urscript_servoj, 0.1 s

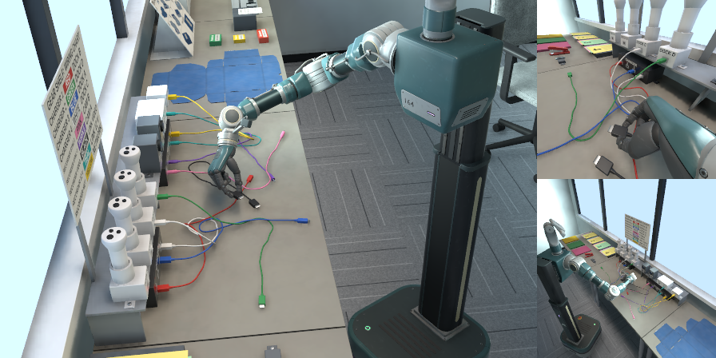R joints -7 56 0 83 102 -54 -23, 453 -363 65, -9 55 -83, 99 16 0, 8, tips 15 30 124, 15 61 126, 6 44 65, -10 41 58, -22 41 53. Torso joints 734. Base. Camera 1168 1008 1168, -43 -70 -57, -83 55 -5
servoj([-0.1139, 0.9760, -0.0086, 1.4465, 1.7879, -0.9427, -0.3957])
rq_move(235)
set_thumb([0.015, 0.030, 0.124])
set_index([0.015, 0.061, 0.126])
set_middle([0.006, 0.044, 0.065])
set_ring([-0.010, 0.041, 0.058])
set_little([-0.022, 0.041, 0.053])
set_torso([0.734])
set_base([0.000, 0.000, 0.0000])

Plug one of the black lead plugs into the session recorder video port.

servoj([-0.1597, 1.0091, 0.0175, 1.4817, 1.8024, -0.9023, -0.3473])
rq_move(255)
set_thumb([0.016, 0.040, 0.122])
set_index([0.017, 0.052, 0.123])
set_middle([0.006, 0.045, 0.063])
set_ring([-0.010, 0.042, 0.056])
set_little([-0.022, 0.042, 0.051])
